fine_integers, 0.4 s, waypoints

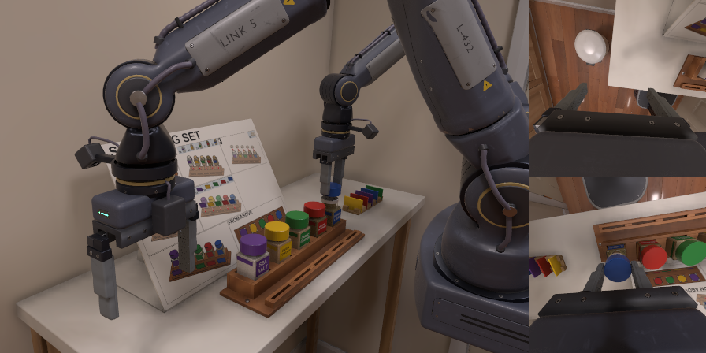R 409 -45 128, 0 0 -100, 10 99 0, 47. L 398 516 157, 0 0 -100, 0 -100 0, 110. Base. Camera 59 808 427, 51 -81 -29, -84 -54 3
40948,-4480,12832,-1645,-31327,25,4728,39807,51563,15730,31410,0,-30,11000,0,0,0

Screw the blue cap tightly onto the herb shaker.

40971,-4552,12332,-1723,-31312,16,3754,39790,51538,15749,31408,-1,-30,11000,17,-11,0
